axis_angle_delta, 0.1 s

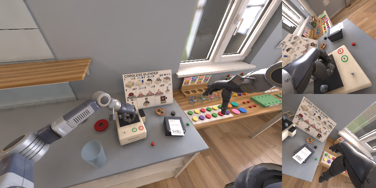R 400 -378 341, 0 0 -100, 100 0 0, 96, tips 15 -12 123, 21 106 124, 4 106 125, -13 107 122, -28 104 102. L 511 13 128, 0 -2 -100, -26 97 -2, 12, tips 15 -33 124, 24 -60 125, 6 -60 125, -10 -43 56, -22 -42 51. Base. Head -7 39. Camera 118 -12 656, 76 -10 -64, -13 -99 0

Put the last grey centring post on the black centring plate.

right position: 0.0 0.0 0.0
left position: 0.0 0.0 -0.8; rotation: 0.59 -0.65 0.48 0.1; gripper: 0.0; thumb: 0.2 -1.6 -0.6; index: -0.2 1.0 -0.3; middle: 0.0 0.8 -0.4; ring: 0.0 0.1 0.0; little: 0.0 0.0 0.0
base: 0.0 0.0 0.0
head: 0.1 0.0
